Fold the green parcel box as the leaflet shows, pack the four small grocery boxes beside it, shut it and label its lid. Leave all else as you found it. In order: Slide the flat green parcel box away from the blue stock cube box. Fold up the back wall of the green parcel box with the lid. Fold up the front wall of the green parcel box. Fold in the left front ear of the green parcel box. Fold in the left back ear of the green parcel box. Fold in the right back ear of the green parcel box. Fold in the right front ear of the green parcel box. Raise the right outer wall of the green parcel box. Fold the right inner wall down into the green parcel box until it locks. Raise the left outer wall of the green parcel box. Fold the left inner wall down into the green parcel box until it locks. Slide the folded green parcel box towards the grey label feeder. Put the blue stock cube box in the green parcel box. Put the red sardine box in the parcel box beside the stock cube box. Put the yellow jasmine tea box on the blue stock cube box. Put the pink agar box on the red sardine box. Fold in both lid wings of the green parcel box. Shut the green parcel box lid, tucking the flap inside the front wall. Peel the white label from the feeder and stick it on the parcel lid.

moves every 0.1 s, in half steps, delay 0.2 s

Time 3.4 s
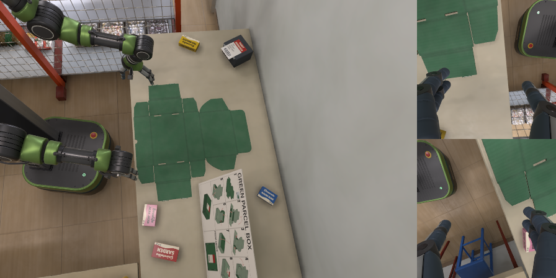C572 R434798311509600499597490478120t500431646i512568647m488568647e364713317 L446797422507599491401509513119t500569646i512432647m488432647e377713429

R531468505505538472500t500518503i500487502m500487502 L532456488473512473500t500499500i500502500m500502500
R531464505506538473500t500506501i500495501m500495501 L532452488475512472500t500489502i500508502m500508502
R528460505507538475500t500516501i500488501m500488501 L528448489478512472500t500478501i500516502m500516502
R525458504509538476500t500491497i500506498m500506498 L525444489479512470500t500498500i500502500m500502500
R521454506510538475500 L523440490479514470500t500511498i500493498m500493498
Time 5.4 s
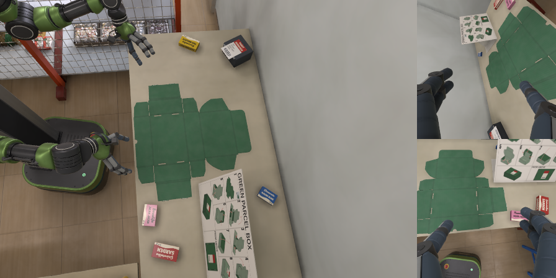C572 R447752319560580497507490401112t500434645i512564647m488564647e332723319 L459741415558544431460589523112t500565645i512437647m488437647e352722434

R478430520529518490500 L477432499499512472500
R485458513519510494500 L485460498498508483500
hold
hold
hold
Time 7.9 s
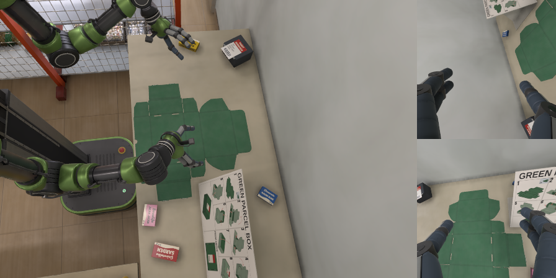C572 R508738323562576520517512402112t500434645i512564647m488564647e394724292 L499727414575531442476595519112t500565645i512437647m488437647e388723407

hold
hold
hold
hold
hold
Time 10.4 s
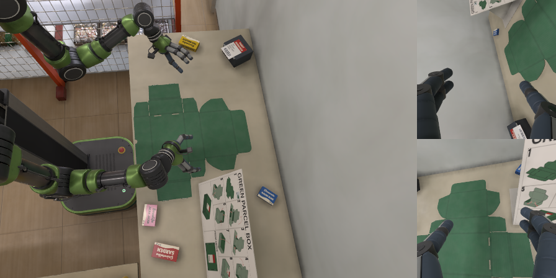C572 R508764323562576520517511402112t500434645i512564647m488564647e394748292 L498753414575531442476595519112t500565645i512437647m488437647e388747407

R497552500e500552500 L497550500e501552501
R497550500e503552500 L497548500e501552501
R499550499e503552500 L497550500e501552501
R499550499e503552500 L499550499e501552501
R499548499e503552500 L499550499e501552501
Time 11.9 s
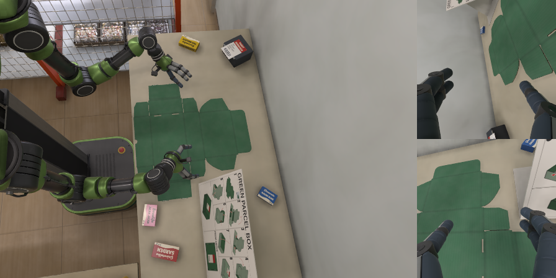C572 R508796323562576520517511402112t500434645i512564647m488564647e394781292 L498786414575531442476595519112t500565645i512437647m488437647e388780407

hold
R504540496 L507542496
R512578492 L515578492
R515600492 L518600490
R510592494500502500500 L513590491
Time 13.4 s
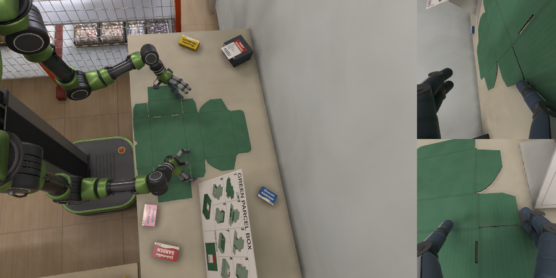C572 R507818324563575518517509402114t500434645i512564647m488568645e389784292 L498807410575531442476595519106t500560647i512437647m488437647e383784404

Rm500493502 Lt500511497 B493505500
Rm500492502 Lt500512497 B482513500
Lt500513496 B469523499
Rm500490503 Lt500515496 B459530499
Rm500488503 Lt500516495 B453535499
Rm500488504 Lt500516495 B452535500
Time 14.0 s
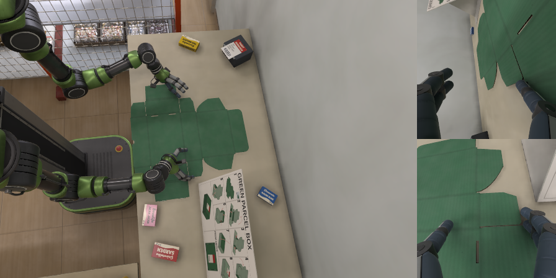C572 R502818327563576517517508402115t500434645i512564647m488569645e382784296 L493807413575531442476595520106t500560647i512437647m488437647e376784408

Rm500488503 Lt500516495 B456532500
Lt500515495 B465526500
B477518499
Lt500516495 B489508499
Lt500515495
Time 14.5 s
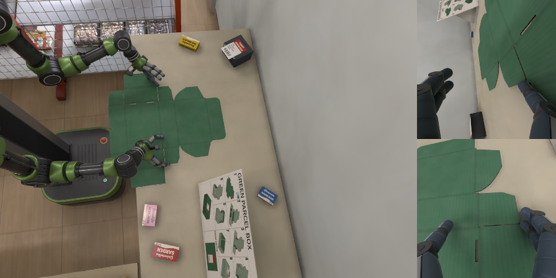C572 R474817342563575518516509402112t500434645i512564647m488564647e357784309 L466806428575530441477596519109t500563646i512437647m488437647e351784422

Lt500516494
Rm500496501
Rm500498501
Rm500500501
Rm500501501 Lt500516495
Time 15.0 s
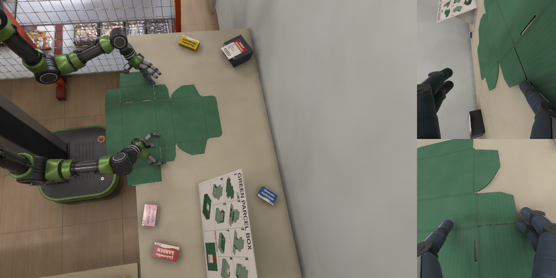C572 R472817342563576517515509402109t500434645i512564647m488558647e354784311 L463806429575531442476595520111t500565645i512437647m488437647e348784423

Rm500501501
Rm500502500
Rm500503500
Rm500504500
Rm500504500
Rm500505500
R494490502500500500500m500506499 L504494502500504500500
R478464511497502500500 L510476505497512497500
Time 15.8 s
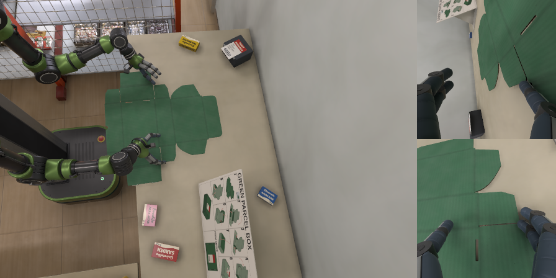C572 R472817343563576517516509402110t500434645i512564647m488560648e354784311 L463806429575531441476595520111t500565645i512437647m488437647e348784423

R453448526496502498500m500506499 L515468508496522496500t500516495
R422458542496504498500m500501499 L518474514495532491500
R400480554495504497500m500499500 L516484515494538490500t500504498
R390496560493504498500m500498500 L517492517492540488500t500493502
R389504558492504497500 L519496515492540491500t500487504
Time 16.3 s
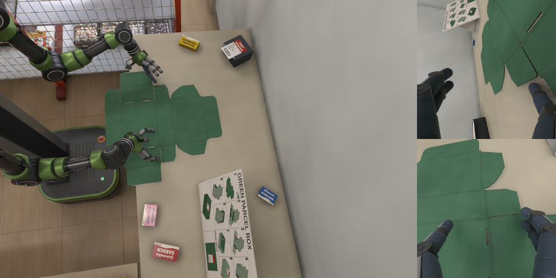C572 R463811348564576514514506401113t500434645i512564647m488566647e348784310 L466802430567528431481596521126t500580641i512437647m488437647e354783426

R390506557492504497500 L523500514492538491500t500488504
R390506557492504497500 L523500514494538490500
R392506559492504497500 L525502516494538490500t500496501
R392506559492504497500 L526502514494540490500
R396508555493504498500 L529506514492540491500
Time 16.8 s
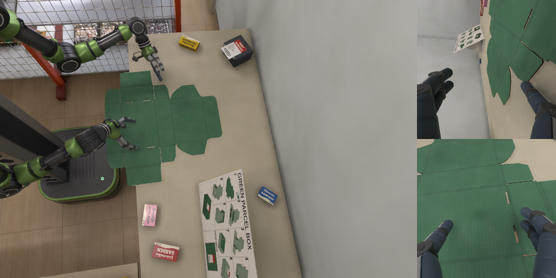C572 R440812360566575506510499401112t500434645i512564647m488564647e331780298 L470802433546519413494598518113t500567645i512437647m488437647e369779435

R411516547493502498500 L536510514493538493500
R436530533496502498500 L546516510492536494500
R460542522 L546518507492532494500
R480540510 L531512502
R490532504 L511506501
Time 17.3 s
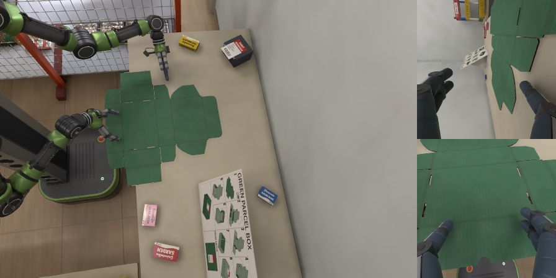C572 R421815370567574500508493401112t500434645i512564647m488564647e335777283 L478804436520511403505599512112t500565645i512437647m488437647e388768446

R494524500
R496522498
R497522500
R499522499 L499500490500500500500
L505500463
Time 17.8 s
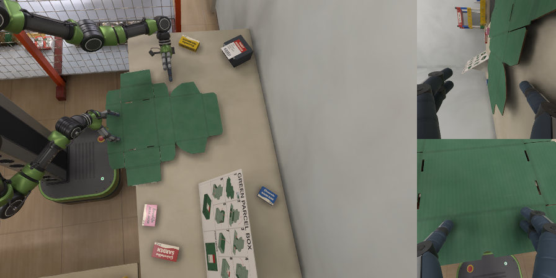C572 R420822371567574501508494400112t500434645i512564647m488564647e336777281 L480805436514509401507599510112t500565645i512437647m488437647e398760450

L507498435
L508498415
L508498410
Rt500501501 L508498410
R500494500 L510498411
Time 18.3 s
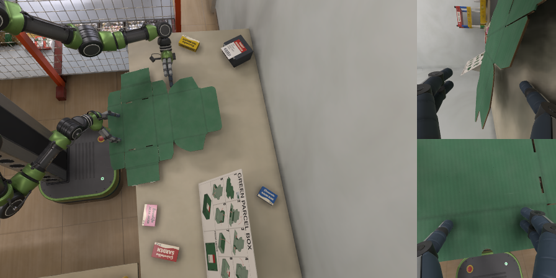C572 R420824371567574501508494400113t500434645i512564647m488564647e336777281 L482805426514509401507599510112t500565645i512437647m488437647e396762446

R500476500 L510498411
R506458500500500497500 L509500420
R518450503499502490500 L506498447
R537458505498506480500t500501500 L502498475
R555472510498508470500t500500499
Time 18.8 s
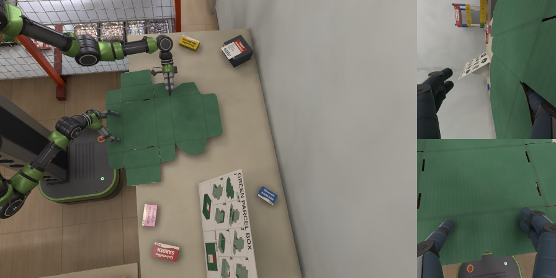C572 R420820371568574501508494400112t500435646i512564647m488564647e336777281 L484805407514509401507599510112t500565645i512437647m488437647e394767437

R566488511498510462500
R572498511498510459500
R570502513500510457500
R563506511498508462500
R552512510499506469500
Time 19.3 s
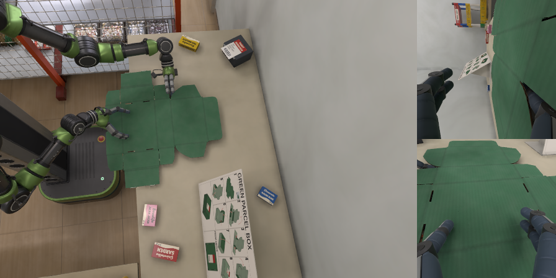C572 R433815373583556495500492400112t500435645i512564647m488564647e339779285 L484805406514509401507599510112t500565645i512437647m488437647e394767435

R538522507498504480500 Lt500499501
R525530504
R518534503500500494500
R511534501
R506528498
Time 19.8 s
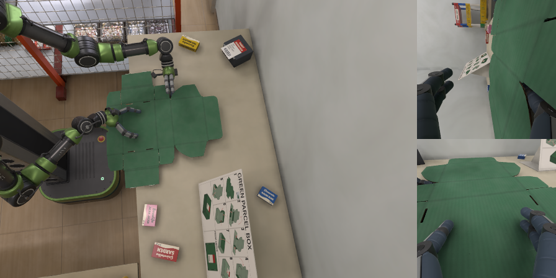C572 R443818375591540491494492401111t500435645i512564647m488564647e342781292 L484805406514509401507599510112t500565646i512437647m488437647e394767435

R503522497497502503500
Rt500498500
hold
R502520493t500497500m500497501 Lt500497501
Rt500496500m500496501 L497492500500500497500
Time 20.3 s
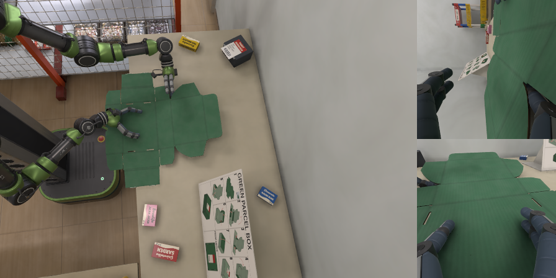C572 R444820376592538493495493400111t500437645i512564647m488566646e343781293 L484805406514508401508599510113t500567645i512437647m488437647e394767436

L484472500498500486500t500496501
Rt500496500m500496501 L467454499496502471500
Rt500495499m500496501 L451446498497504463500t500495501
Rm500495501 L441450496498504459500
L437462495500506457500
Rm500495502 L435472493501506456500t500495501
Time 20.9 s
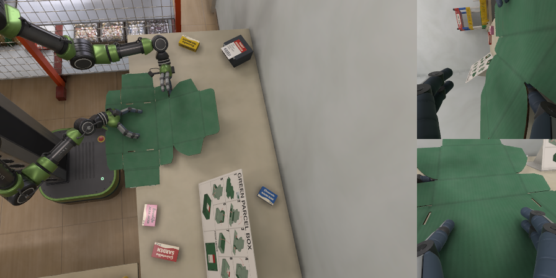C572 R444820375592538493495493400111t500436646i512564647m488566646e343781293 L480799406514505401521597508113t500567645i512437647m488437647e387771434

Rt500495499 L435482493504506456500t500495500
Rm500495502 L435490493504506456500
L435498493505504458500t500497500
L435504493505502458500
Rm500495502 L435510490505500458500t500499501
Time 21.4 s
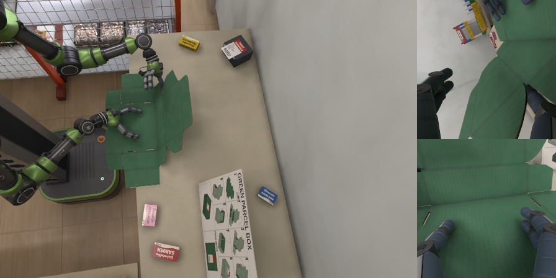C572 R444820375592538492495493400112t500435646i512564647m488565646e343781293 L467793405511503401552585509110t500563645i512437647m488437647e370779430

L435516490505500458500
Rm500494501 L435524490505500458500t500499501
Rt500495498 L434532492505500458500
L430540490504500456500
Rt500495498 L426548488504498459500t500500501
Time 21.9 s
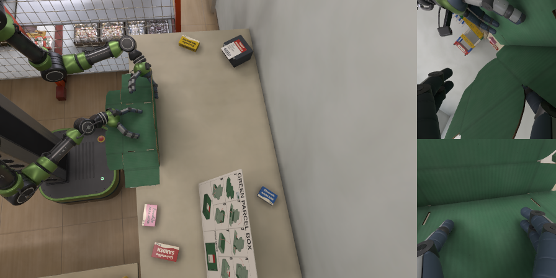C572 R444820375592538492495493400112t500435646i512564647m488565647e343781293 L453794403512505401576563512110t500564646i512437647m488437647e353783425

L424556484505492461500t500501500
L434556483506488468500
L456542486504488480500
Rt500495499
Rm500494502
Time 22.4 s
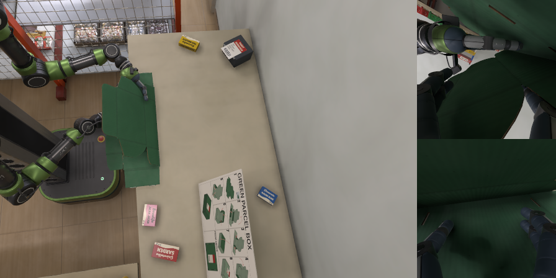C572 R444820375592538492494493400112t500435645i512564647m488565646e343781293 L438803400516505401592536517112t500566646i512437647m488437647e335784417

Lt500496501
Lt500495501
L497512500498500507500t500494501
hold
L504506499496502511500
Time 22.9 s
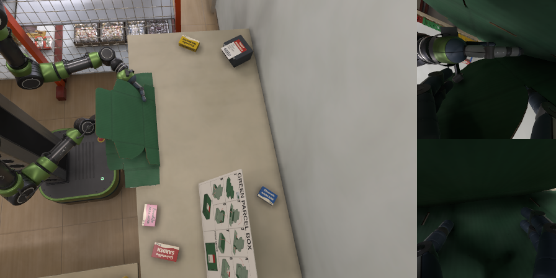C572 R444820375592538492494493400112t500435645i512564647m488564647e343781293 L436804399519505402593530520114t500568645i512437647m488437647e331783416

L527486497493506522500t500494502
L554466498491512535500
Rt500496499 L575456500492510545500
L585456505494506548500
L579466508496502549500t500501500
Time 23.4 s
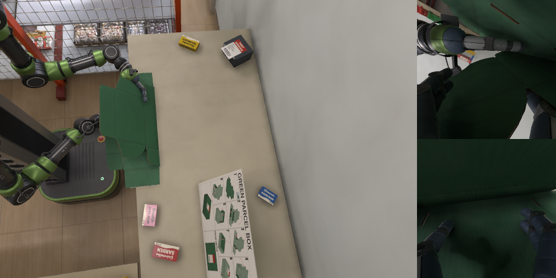C572 R444820375592538492494493400112t500435645i512564647m488564647e343781293 L441801399514504401590541515108t500562646i512437647m488437647e336784418

L575474509494500548500
L567480510493500546500t500502500
L567486510493500546500t500502499
L566492508493498546500t500502499
Rt500496500 L567498510493496546500t500502499
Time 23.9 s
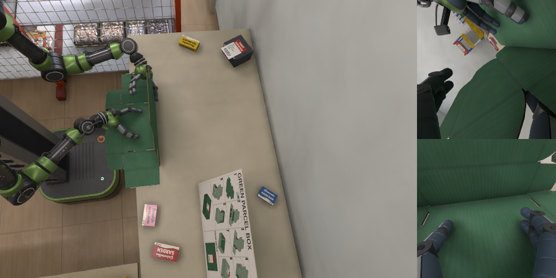C572 R444820375592538492494493400112t500435645i512564647m488564647e343781293 L456794401511504401570570510109t500563647i512437647m488437647e355783425

L566502514494494545500
L558506526499490541500
Rt500496499 L538506555505482527500
Rt500495499m500494501 L518508583512476511500
Rt500502500i500496501m500495501 L501506603517472498500
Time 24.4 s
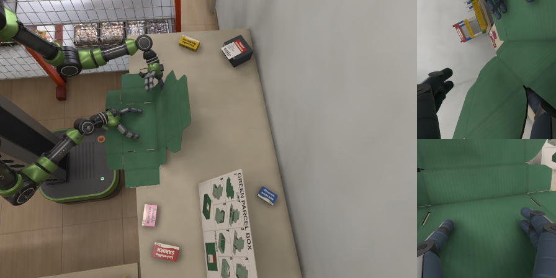C572 R444820375592538492495493400112t500435646i512564647m488564647e343781293 L470794404514504401544590509111t500565645i512437647m488437647e372778430

Rt500508502i500492502m500492502 L492506609519470494500
Rt500512502i500490502m500489502 L491506610519470491500
Rt500510502i500494501m500489502 L488506598514472495500t500499500
Rt500507501i500499500m500491502 L483508563502476509500t500488502i500508501m500508501
Rt500504500i500503499m500492501 L479512524489478521500t500495500i500504500m500504500
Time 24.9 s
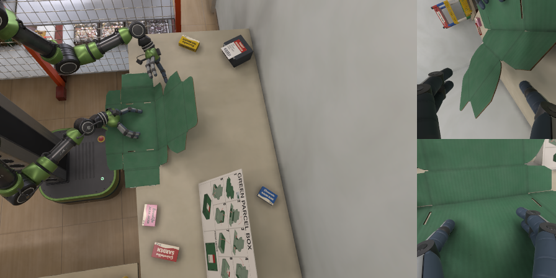C572 R444820376592538493495493400107t500437646i512556648m488566646e343781293 L470795426534515407540587529111t500565645i512437647m488437647e369779434

Rt500502500i500505499m500494501 L475514498478478530500i500503499m500503499
Rt500501500i500505499 L472514490474480534500t500497500i500502500m500502500
Ri500504499m500495501 L472512493473480532500t500501500i500499500m500499500
R503514492497502505500t500501500i500503499m500496501 L472514493473480532500t500496500i500504500m500504500
R505498488498502513500t500500501 L474514491473480532500
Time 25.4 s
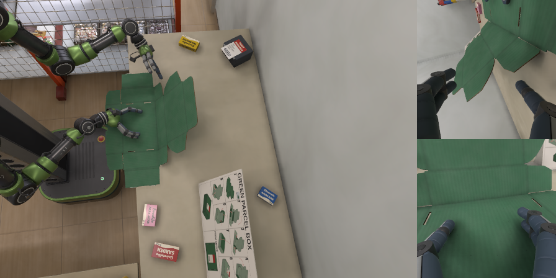C572 R444820376592538493495493400109t500437646i512560647m488566646e343781293 L465798431547513412520595525098t500557646i512442647m488442647e362781432

R510480481497500521500i500502500m500497501 L474514489474480534500i500509500m500509500
R513470475498498531500t500501501 L472512487474480534500t500496500i500504500m500504500
R513466478499494533500t500500499i500502500m500501500 L472510487476482530500i500504500m500504500
R505478488500494524500t500499499 L481506490485488519500t500496500i500503500m500503500
R500488494501496513500 L488502495491494508500t500493500i500506500m500506500
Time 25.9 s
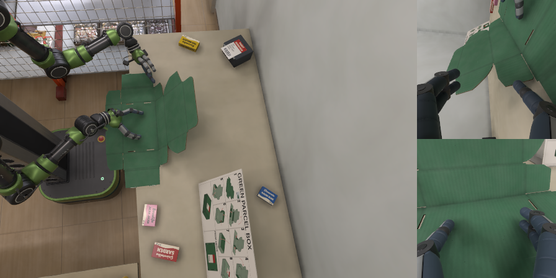C572 R447817373586550492496491400110t500436646i512563647m488563647e341781294 L460801429557509419493600506088t500553646i512448647m488448647e356783429

Lt500500499i500501500m500501500
Lt500500499
L500500500t500502500i500499500m500499500
R500498497501500504500 L497500497500498503500t500498500i500501500m500501500
R505492488502498517500 L488504492489492512500t500489500i500508500m500508500
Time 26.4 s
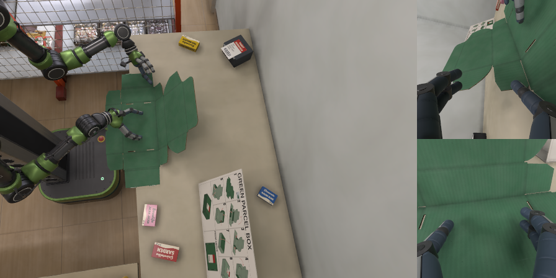C572 R447815372582557494499491400111t500435645i512564647m488564646e340781295 L458801428560507420487599500081t500550645i512451647m488451647e354783428

R511484479501494531500 L480508486482484522500t500495500i500504500m500504500
R517480474502492541500 L473512481476478530500t500499500i500501500m500501500
R517480474502492544500 L471512480474476531500t500489499i500508499m500508499
R517480474502492544500 L472510477474476531500t500497500i500504500m500504500
R517480474502492544500 L472512477473476530500t500491499i500507499m500507499
